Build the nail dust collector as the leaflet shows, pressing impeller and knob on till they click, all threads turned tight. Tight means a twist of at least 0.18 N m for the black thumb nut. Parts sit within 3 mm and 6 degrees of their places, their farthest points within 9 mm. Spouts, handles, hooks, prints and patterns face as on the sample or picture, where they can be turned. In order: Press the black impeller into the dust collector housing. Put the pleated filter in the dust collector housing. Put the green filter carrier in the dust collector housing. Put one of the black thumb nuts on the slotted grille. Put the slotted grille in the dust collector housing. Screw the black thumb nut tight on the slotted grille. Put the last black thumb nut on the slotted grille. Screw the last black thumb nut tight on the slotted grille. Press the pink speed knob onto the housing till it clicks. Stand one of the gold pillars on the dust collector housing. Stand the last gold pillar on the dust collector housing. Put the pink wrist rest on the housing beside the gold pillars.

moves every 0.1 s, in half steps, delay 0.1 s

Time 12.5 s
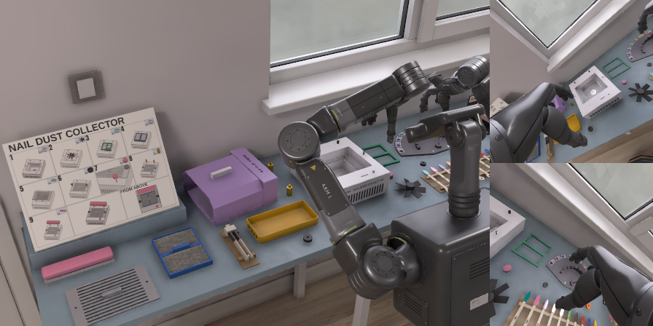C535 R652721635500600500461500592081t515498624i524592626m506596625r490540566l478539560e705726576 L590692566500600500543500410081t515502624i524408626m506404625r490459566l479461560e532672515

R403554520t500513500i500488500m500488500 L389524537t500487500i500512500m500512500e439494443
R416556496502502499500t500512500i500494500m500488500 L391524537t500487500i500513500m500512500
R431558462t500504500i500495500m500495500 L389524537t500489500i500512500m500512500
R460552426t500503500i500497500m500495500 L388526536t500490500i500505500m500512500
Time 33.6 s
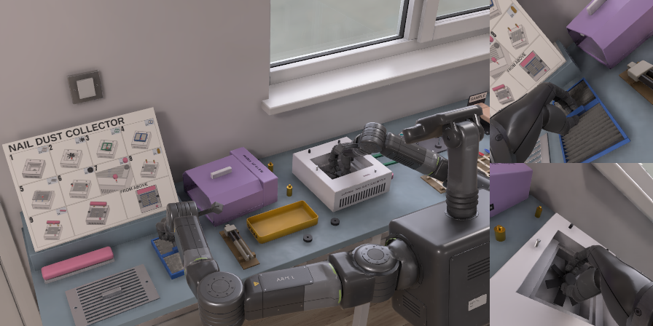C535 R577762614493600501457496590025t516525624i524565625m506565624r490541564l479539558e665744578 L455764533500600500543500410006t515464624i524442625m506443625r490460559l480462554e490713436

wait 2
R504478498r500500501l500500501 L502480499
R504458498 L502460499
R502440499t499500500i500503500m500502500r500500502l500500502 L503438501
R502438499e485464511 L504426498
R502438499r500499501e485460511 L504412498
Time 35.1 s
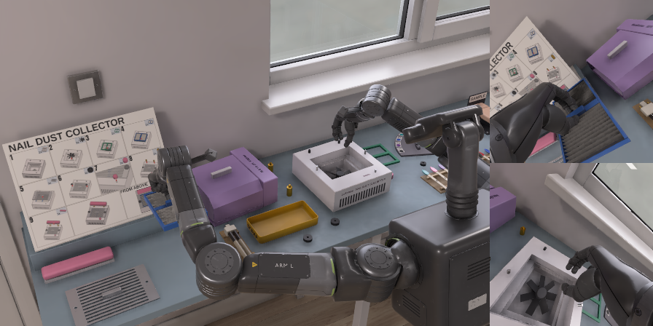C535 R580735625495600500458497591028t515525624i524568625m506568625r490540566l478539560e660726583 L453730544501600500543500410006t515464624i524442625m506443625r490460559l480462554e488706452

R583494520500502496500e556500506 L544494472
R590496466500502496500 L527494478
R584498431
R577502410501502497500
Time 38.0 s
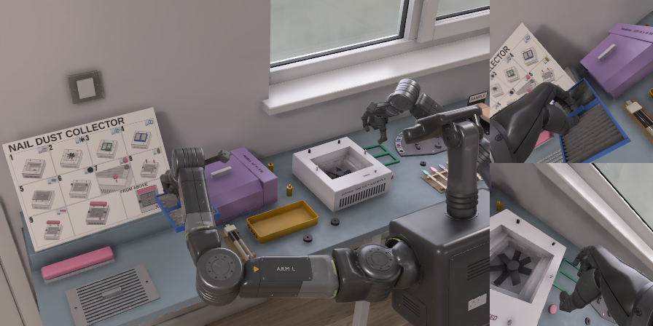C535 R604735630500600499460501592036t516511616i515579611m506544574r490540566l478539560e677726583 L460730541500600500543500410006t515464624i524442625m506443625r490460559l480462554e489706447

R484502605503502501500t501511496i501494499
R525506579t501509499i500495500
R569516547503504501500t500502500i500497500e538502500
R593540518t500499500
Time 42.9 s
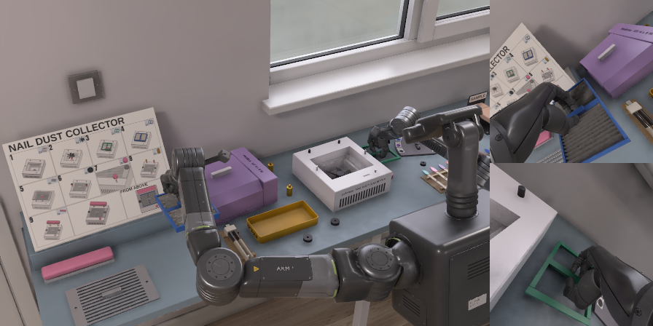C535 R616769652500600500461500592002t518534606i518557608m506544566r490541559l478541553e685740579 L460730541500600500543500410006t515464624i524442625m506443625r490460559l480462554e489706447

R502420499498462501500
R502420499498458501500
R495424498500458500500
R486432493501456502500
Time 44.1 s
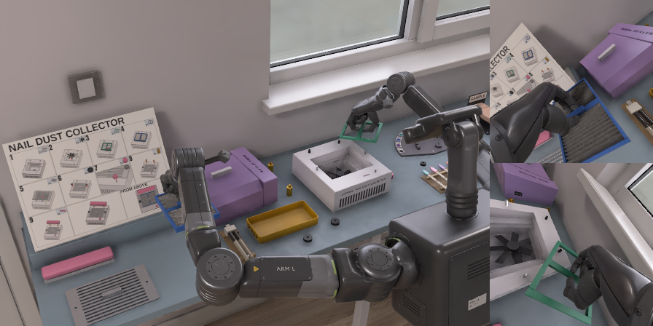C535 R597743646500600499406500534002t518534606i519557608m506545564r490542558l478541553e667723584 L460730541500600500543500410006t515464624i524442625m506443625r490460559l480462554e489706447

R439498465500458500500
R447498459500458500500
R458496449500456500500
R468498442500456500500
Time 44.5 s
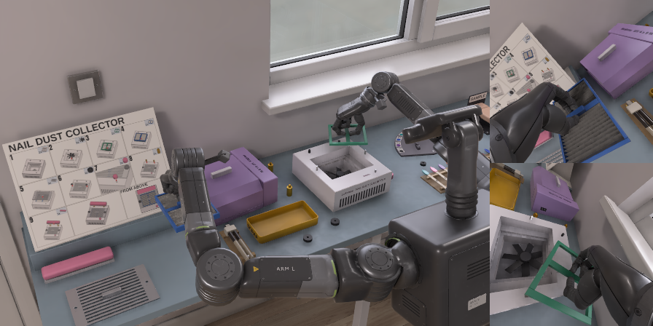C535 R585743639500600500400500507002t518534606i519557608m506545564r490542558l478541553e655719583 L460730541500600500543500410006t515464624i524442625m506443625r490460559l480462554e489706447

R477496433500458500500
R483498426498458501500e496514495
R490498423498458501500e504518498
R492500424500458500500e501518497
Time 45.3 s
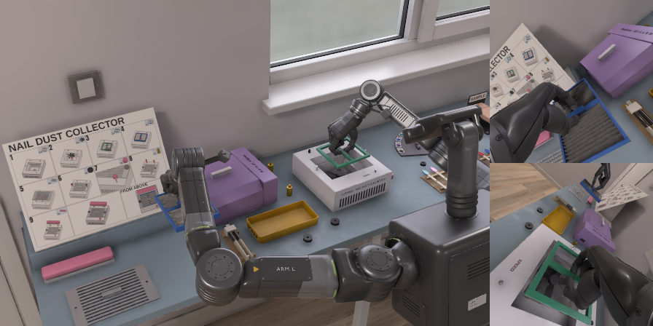C535 R578745615500600500411500454002t518534606i519557608m506545564r490542558l478541553e652724582 L460730541500600500543500410006t515464624i524442625m506443625r490460559l480462554e489706447

hold
hold
hold
R502498499
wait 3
R502516499496502502500
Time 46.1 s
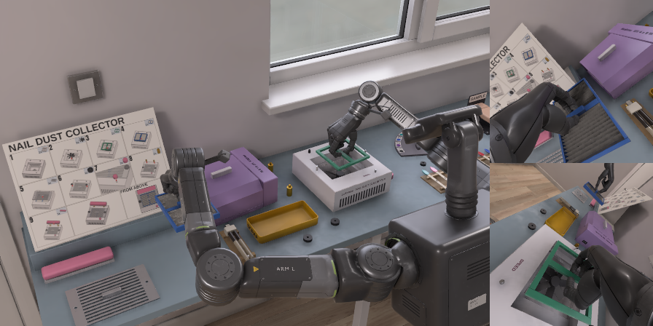C535 R578746615500600499412500453002t518534606i519557608m506545564r490542558l478541553e651724582 L460730541500600500543500410006t515464624i524442625m506443625r490460559l480462554e489706447

R502534499492506502500
R504550498
R504548498496502500500t501503499r500501499
R504544498499500498500
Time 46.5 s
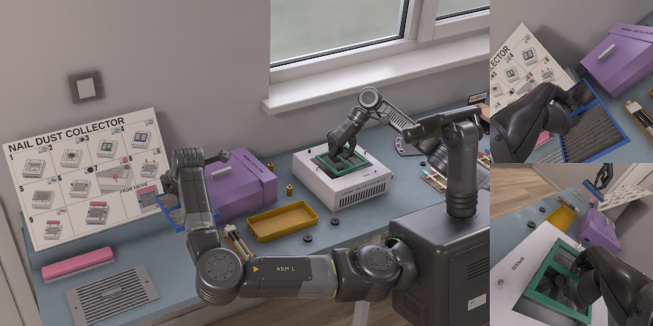C535 R578753615499600496411498455002t518534606i519557608m506545564r490542558l478541553e652728581 L460730541500600500543500410006t515464624i524442625m506443625r490460559l480462554e489706447

R503536496498500496500
R501526497
R500516500500500500500
R500508500502500504500
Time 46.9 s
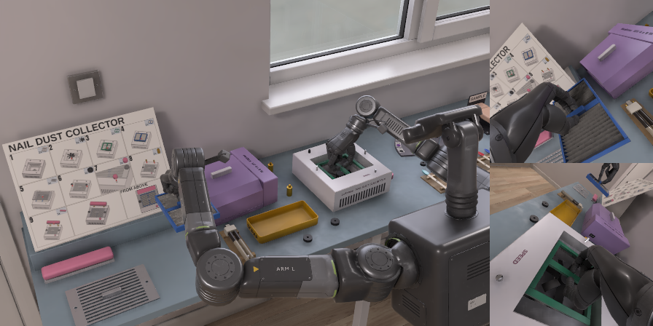C535 R578760615501600495411499455002t518534606i519557608m506545564r490542557l478541552e651731580 L460730541500600500543500410006t515464624i524442625m506443625r490460559l480462554e489706447

R500508500503500507500
R502510499503500510500
R505512497503500510500
R505506497502500508500
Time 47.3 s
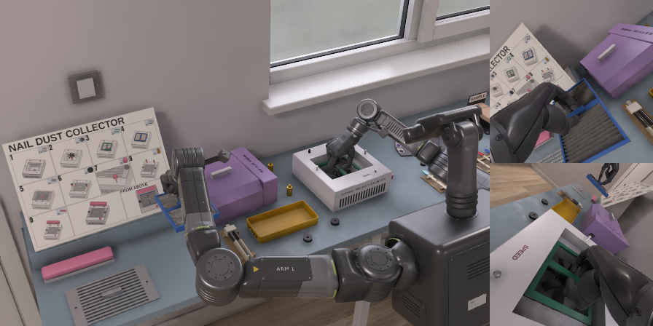C535 R577762615497600496411495455002t518534606i519557608m506545564r490542557l478541552e653734580 L460730541500600500543500410006t515464624i524442625m506443625r490460559l480462554e489706447

R504502498
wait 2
Rt500502500i500498499
R502498499t500500501i500500501
Rt500499500i500501500
Rt500498500i500502500
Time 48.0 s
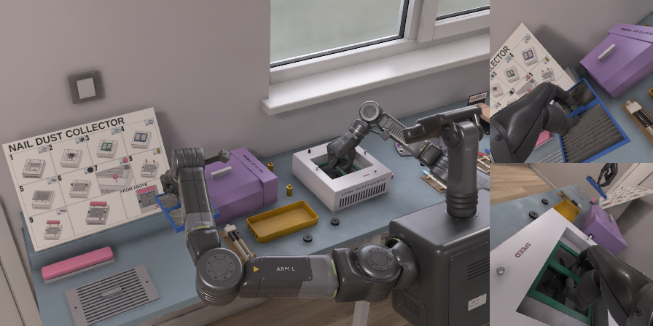C535 R578762615494600497411493455003t518534607i519558608m506545564r490542557l478541552e654736580 L460730541500600500543500410006t515464624i524442625m506443625r490460559l480462554e489706447

Rt500497500i500503499
Rt500497500i500503500
Rt500494501i499507500m500499504r500498502l500500502
R504496498t500496500m500499507r500499504
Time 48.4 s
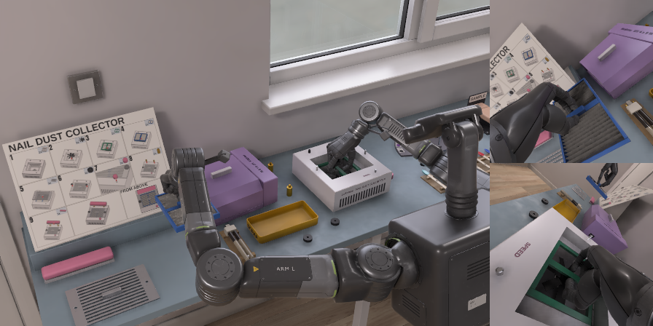C535 R577763615494600497411493455007t518530606i519561608m506545564r490542557l478541552e654736580 L460730541500600500543500410006t515464624i524442625m506443625r490460559l480462554e489706447

Rt499498500m500499507l501499505
Rm500500506r500500502
Rr500500502l501499504
R502488499r500500502 L511496508500504500500
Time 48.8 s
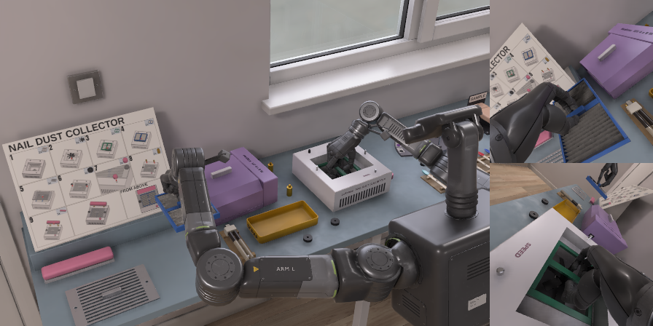C535 R578763615494600497411493455013t517527607i518566608m506544572r490541561l479540557e655736580 L460730541500600500543500410006t515464624i524442625m506443625r490460559l480462554e489706447

R502468499m500500501r500500502l500500502 L522496527500510500500
R502450499r500500502l500500501 L539498550500518500500
R504440498r500500502 L554500572500526500500
R504440498 L565500584500532500500
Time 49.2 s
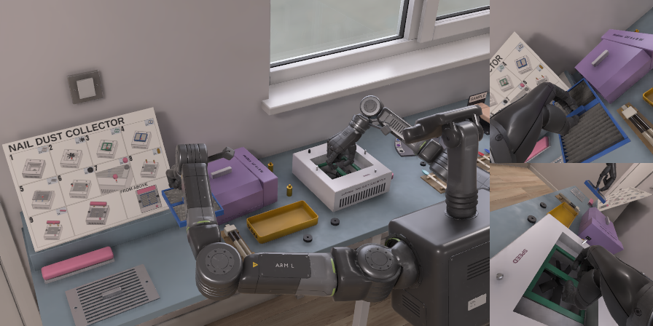C535 R578756615494600497411493455012t517527607i518566608m506544574r490541564l479539559e654734580 L465730547500600500536500407006t515464624i524442625m506443625r490460559l480462554e488705450

R502438499 L569498593502536499500
R508436503499504498500r500499501 L571498593502536499500
R517432507499512498500e508460507 L574500591502536499500
R543442520501520497500 L578500585501536502500
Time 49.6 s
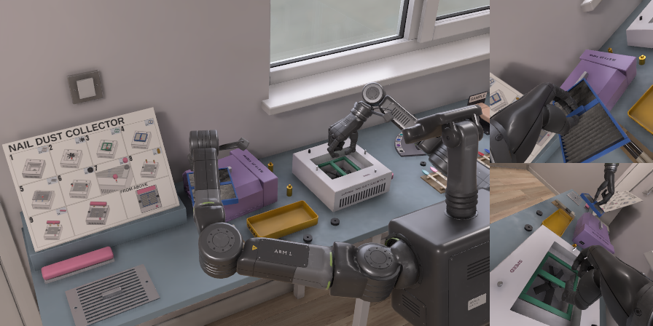C535 R578745615495600497410494456012t517527607i518566608m506544574r490540565l479539559e653727581 L478731565501600500513500401006t515464624i524442625m506443625r490460559l480462554e489705465

R574468538501524497500 L587500580501536502500
R598490529501526497500 L594498572502536499500e520496575
R604500495501528497500 L599498563502538499500e522496569
R596498450501530497500 L601500554502538499500e523498562
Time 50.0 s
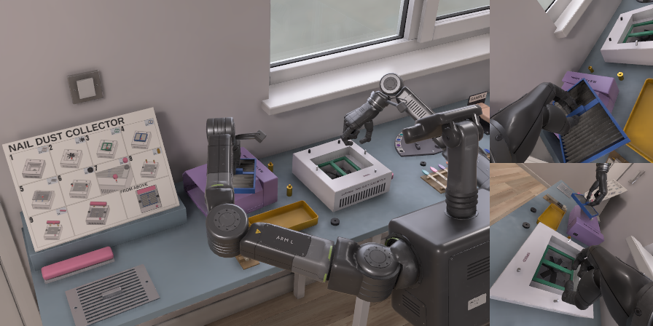C535 R592739621496600498404496471012t517527607i518566608m506544574r490540566l479539559e663725583 L495731580501600500489500401006t515464624i524442625m506443625r490460559l480462554e492704480

R584496420501528497500 L607498547503536501500
R574498405500526496500 L609500543502534499500
R570498400500524496500 L609500543500536500500
R571498402498524496500 L609502543500536500500
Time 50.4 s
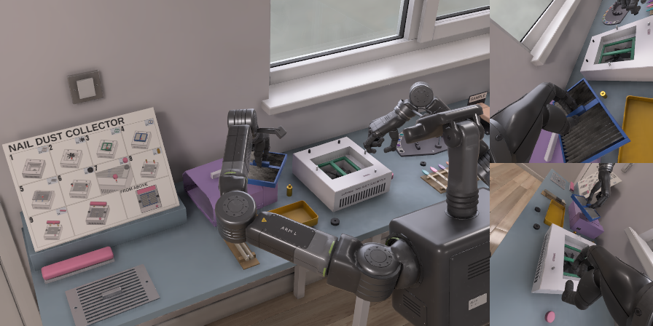C535 R608739606498600500401498490012t517527607i518566608m506544574r490540566l479539559e685735580 L515732590501600501465501406006t515464624i524442625m506443625r490460559l480462554e497704491

R568498405499524498500 L609500543502536499500e542498569
R560498416499522498500 L608500541502536499500e546498564
R547498431499516498500 L608500541502536499500e553498570
R529498455499510498500 L608500541502536499500e561502573
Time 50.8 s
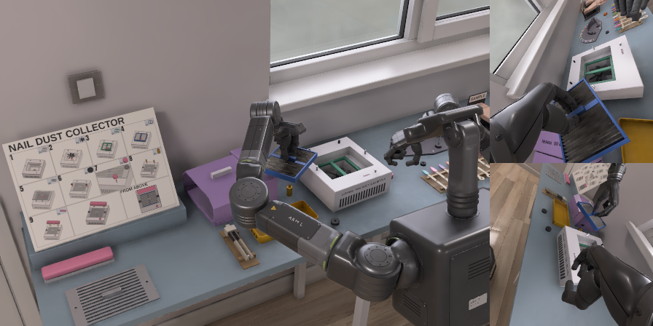C535 R620739589499600501400499506012t517527607i518566608m506544574r490540566l479539559e702738574 L536732598501600501443501418006t515464624i524442625m506443625r490460559l480462554e505704504

R514500478 L607504542500534500500e568502574
Re506496499 L605502543500534500500e577500574
L605502543502536499500e587500571
L606498540502536499500
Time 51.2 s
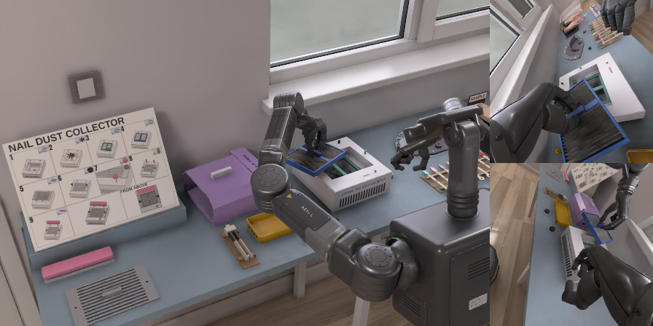C535 R623740585500600501400500509012t517527607i518566608m506544574r490540566l479539559e707738572 L557733607501600500425501433006t515464624i524442625m506443625r490460559l480462554e518704518

L605500539502534499500
L587508529502530499500
L556522520502526499500
L526526508503518501500
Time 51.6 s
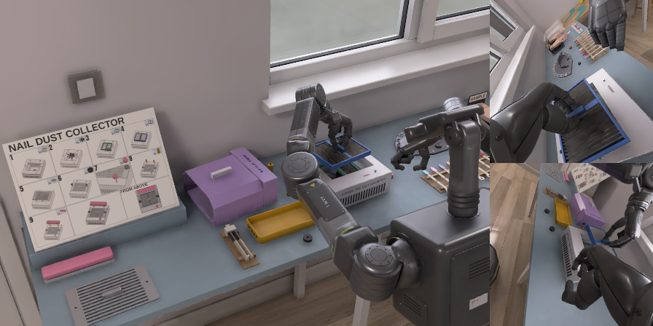C535 R623740585500600500400500508012t517527607i518566608m506544574r490540566l479539559e708737572 L576734614502600501412502452006t515464624i524442625m506443625r490460559l480462554e537703530

hold
R498496496
L498496496500500500500
hold
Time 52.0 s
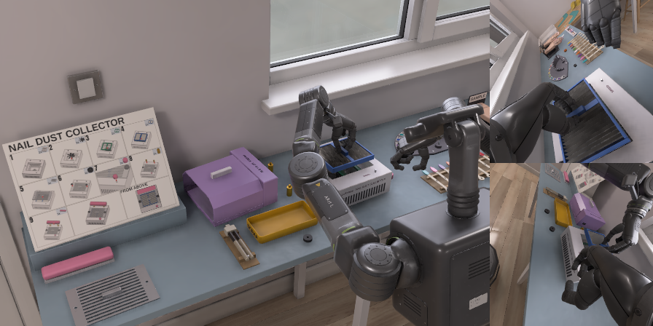C535 R623739585500600500400500508012t517527607i518566608m506544574r490540566l479539559e708737572 L578738615502600501410502457006t515464624i524442625m506443625r490460559l480462554e542705532

hold
hold
hold
L497496495
R497496495 L495496494
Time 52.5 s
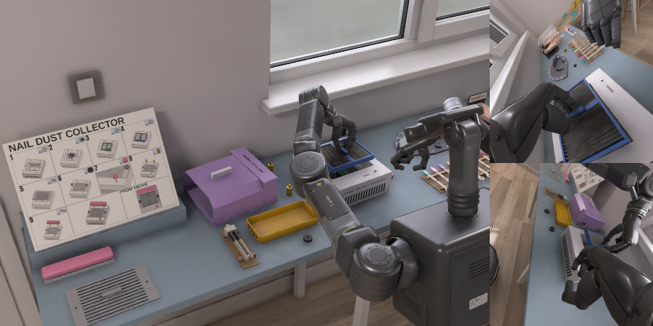C535 R623739585500600500400500508012t517527607i518566608m506544574r490540566l479539559e708737572 L578738615502600501410502457006t515464624i524442625m506443625r490460559l480462554e543705532

hold
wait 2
R499498498
hold
L500498496
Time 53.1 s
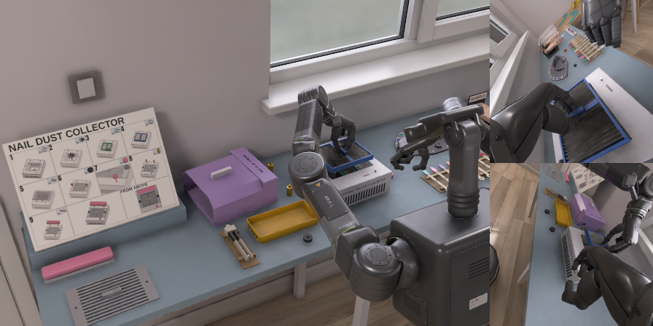C535 R623739584500600500400500508012t517527607i518566608m506544574r490540566l479539559e707737572 L578737614502600501410502457006t515464624i524442625m506443625r490460559l480462554e542705532

hold
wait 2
L503510496503500510500e499494498
L507522497506500517500
L506526495505500515500
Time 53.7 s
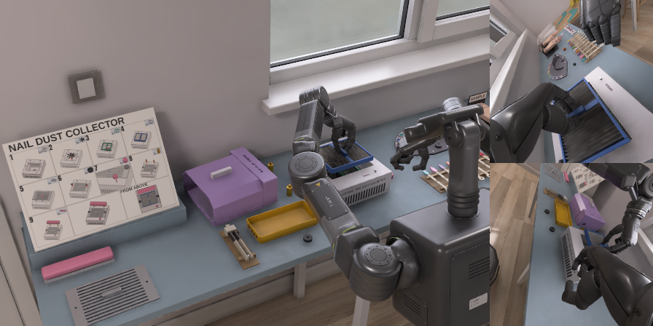C535 R623739584500600500400500508012t517527607i518566608m506544574r490540566l479539559e707737572 L578739615498600502410499457006t515464624i524442625m506443625r490460559l480462554e542705532

L505518496
L502510495
L505504496
L505502496501500497500
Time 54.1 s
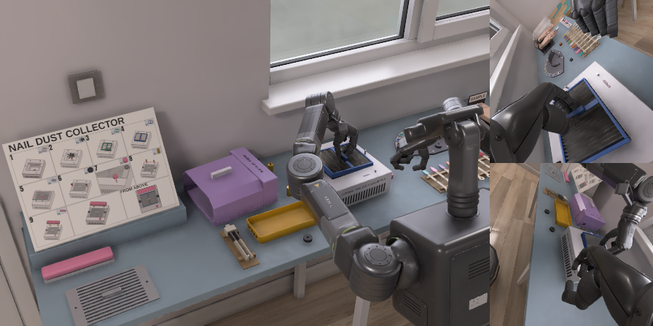C535 R623739584500600500400500508012t517527607i518566608m506544574r490540566l479539559e707737572 L579743614493600503410495457006t515464624i524442625m506443625r490460559l480462554e540705531

L503504496499500494500
L498508496496500491500
L496510497495500489500
L495514498496500491500
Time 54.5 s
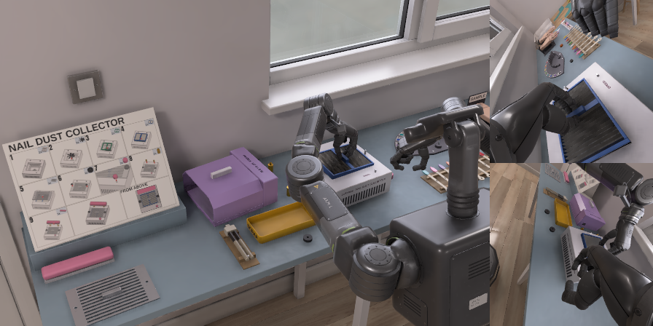C535 R623739584500600500400500508012t517527607i518566608m506544574r490540566l479539559e707737572 L579744614497600502410498457006t515464624i524442625m506443625r490460559l480462554e540707531

L496514497497500493500
L496518497
L498520496
L498522496
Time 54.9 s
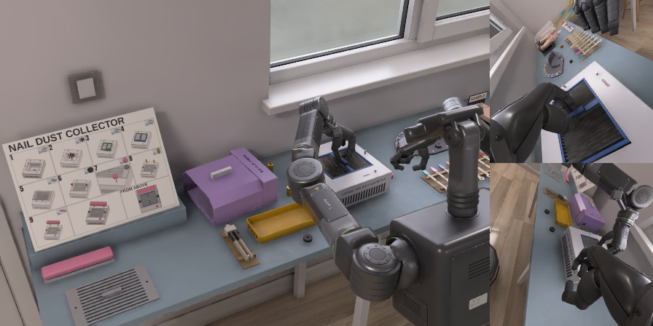C535 R623739584500600500400500508012t517527607i518566608m506544574r490540566l479539559e707737572 L579748615501600500410501457006t515464624i524442625m506443625r490460559l480462554e541709532

L498518496502500499500
L498512496
hold
hold
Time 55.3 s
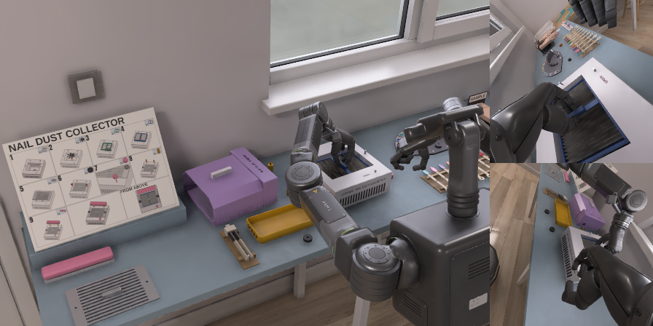C535 R623739584500600500400500508012t517527607i518566608m506544574r490540566l479539559e707737572 L579751615502600500410502457006t515464624i524442625m506443625r490460559l480462554e540712532

L498498496t501486495i499507498m500507497l499500500
Lt500501500i500501500m500501500l500500501
Li500499500m500499500l501500500
L498498496t500501500i500498500m500498500l501500500
Lt500501500i500498500m500498500
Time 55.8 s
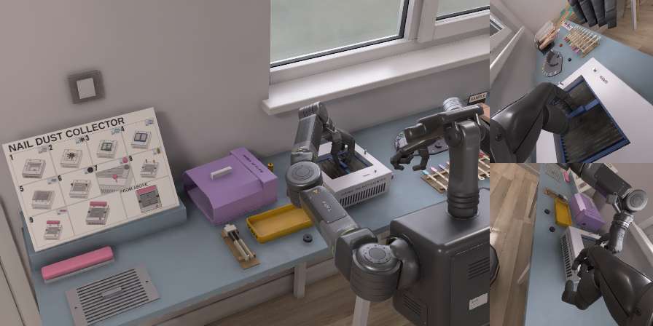C535 R623739584500600500400500508012t517527607i518566608m506544574r490540566l479539559e707737572 L579751614502600500410502457010t515466624i524441625m506441625r490460559l479462554e540712532

Lt500502500i500497500m500497500
Lt500507500i500493500m500493500r500500502l500500502
Lt500509500i500494500r500500504
Lt500509500i500496500r500501504l500499504
Lr500500502
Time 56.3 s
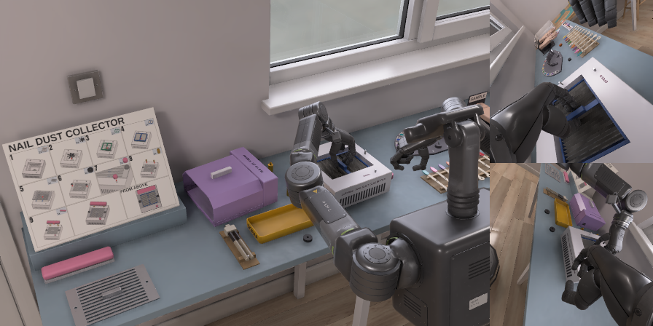C535 R623739584500600500400500508012t517527607i518566608m506544574r490540566l479539559e707737572 L579751615502600500410502457023t515472624i524434625m506434625r490460561l479462556e540712532

Lr500500502l500499503
Lr500500502
hold
Rt501497504i499504506m500500505 Lt500500501r500500502
Rt501487513i500516515m499504522 Lt500499501
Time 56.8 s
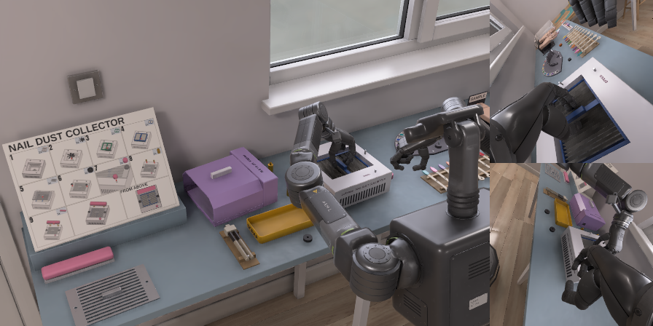C535 R623739584500600500400500508013t517527607i518566608m506544574r490540566l479539559e707737572 L579751615502600500410502457027t515476624i524434625m506434625r490461565l479461560e540712532

Rt501474518i502530517m498527544 Lt500498501r500499501
Rt499467512i505532510m499552545
Rt498474504i506522501m500556528 Lt500498500
Rt497486499i505510498m502537507 Lt500498500
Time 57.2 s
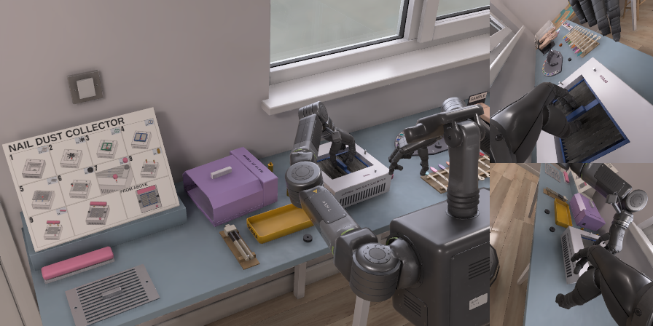C535 R623739584500600500400500508076t518498625i520600626m504578623r490540566l479539559e707737572 L578751614502600500410502457026t515475625i524434625m506434625r490460566l479461560e540712532

Rt498493499m502518500 Lt500497499
hold
hold
Rt500504501i500499500m500494500 L500478496t500501500i500498500m500497500
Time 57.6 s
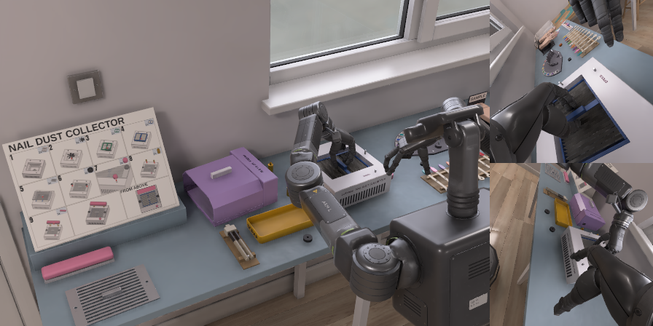C535 R623739584500600500400500508096t515488623i523602626m507606625r490540566l479539559e707737572 L578751615502600500410501457024t515473624i524434625m506434625r490460566l479461560e540712532

Rt500510502i500493500m500488500 L498456496t500502500
Rt500515501i500492499m500488500 L499436498500498500500t500503500i500498500m500498500e515458504
R497496499t500513501m500488500 L496434495500496500500e509456500
R485494510500496500500t500510500i500493499m500488500 L473438484500488500500e474464488
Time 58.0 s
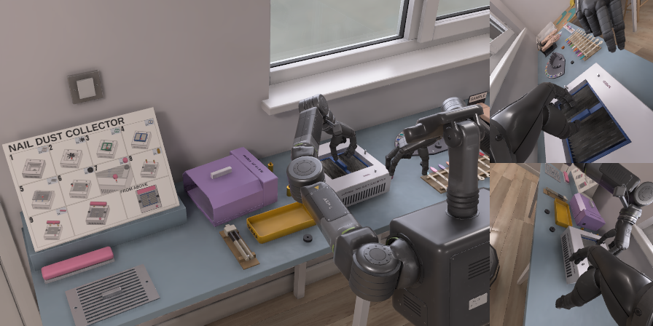C535 R623739584500600500400500508079t515500625i523593626m507594625r490540566l479539559e707737572 L578743615502600500410501457028t515475624i524432625m506431625r490460566l479461560e541708532

R466492523500490500500t500511500i500489500m500488500 L445448473500482500500e441478470
R441492539500484500500t500510500i500487501m500488500 L410466461500476500500e411490454
R423496552500482500500t500510500i500488500m500495500 L394486455499476498500e407500445
R413498564500478500500t500508500i500495500m500495500 L385496451499476498500e406506438
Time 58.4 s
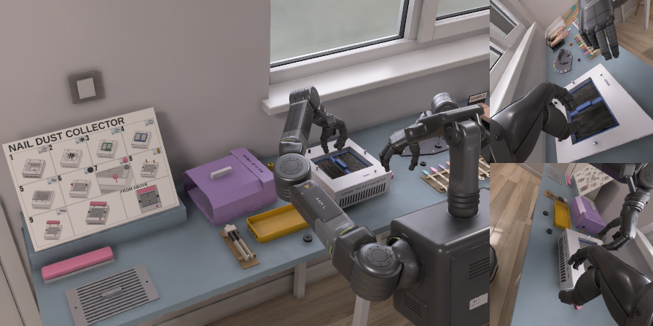C535 R616738590500600500400500501053t515512625i523581626m506580626r490540566l479539559e700737575 L567735610501600500416501446029t515475624i524431625m506431625r490460566l479461560e531703527

R410498563500476500500t500502500i500496500m500497500 L385498449500478500500e416506436
R403498548502472499500t500503500 L386496448500478500500e426504438
R399496521503470501500t500502499i500497499m500498499 L386496448500476500500e435504438
R404498479503470501500t500502500i500499500m500499500 L387498450498476501500e445506435
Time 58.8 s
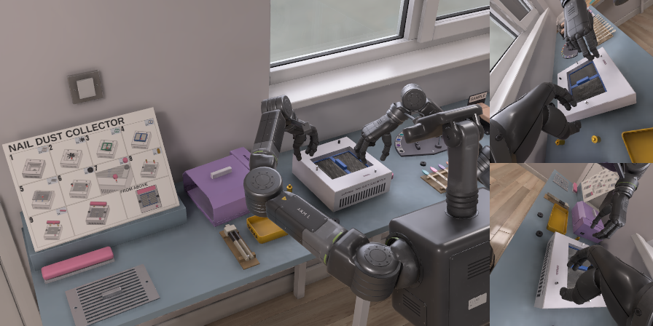C535 R598739601501600499401501484044t515517625i523576626m506576625r490540566l479539559e681734581 L544735601502600500425502434029t515475624i524431625m506431625r490460566l479461560e513703514

R415498443501470502500 L385498451498476501500e451504439
R432498413501472502500 L385498451500478500500e456504441
R445498400501474502500 L387498450500478500500
R453496396501476502500 L388496451500478500500
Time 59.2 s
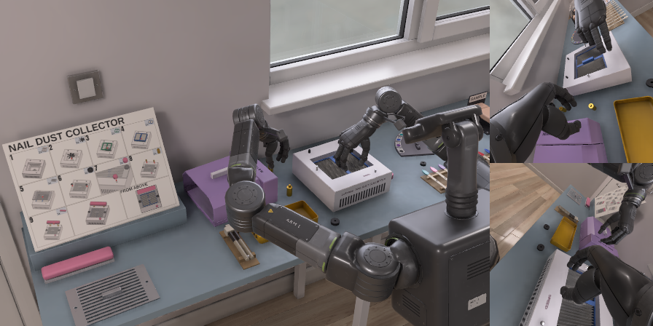C535 R582739591500600500406500465042t515519625i523575626m506575625r490540566l479539559e665733582 L522735592502600500437502423029t515475624i524431625m506431625r490460566l479461560e502704501

R455502397500476500500 L388498451498476501500
R455516402500474500500 L388498451498476501500e478500455
R459536409500472500500 L388498451498476501500e482498458
R468560429498472501500 L391496452501478502500e485498463
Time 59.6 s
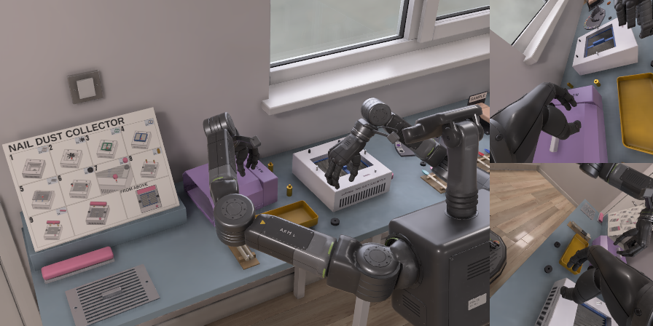C535 R572741571500600500414501450042t515519625i523575626m506575625r490540566l479539559e656735580 L500735583502600500450501414029t515475624i524431625m506431625r490460566l479461560e496705490

R481578451498474501500 L391498452501478502500e487500468
R492576475498480501500 L389496453499476503500
R499558489500486500500 L388496451498476501500
R501530497 L390496451498476501500
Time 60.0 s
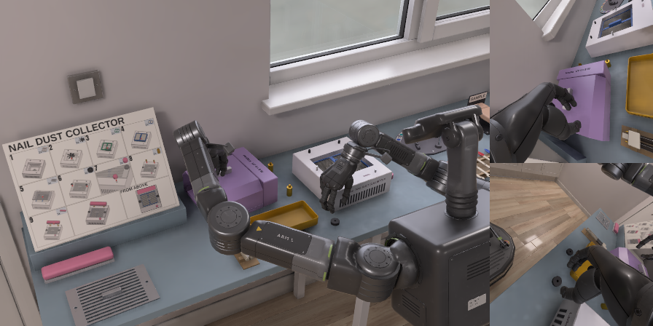C535 R568755563500600500423500437041t515519625i523575626m506575625r490540566l479539559e652743577 L477735574501600500464501407029t515475624i524431625m506431625r490460566l479461560e493705483

R502510499500496500500 L391498448500476500500
L395498444501476502500
L400498435499476503500
L408496420499476503500e493492477
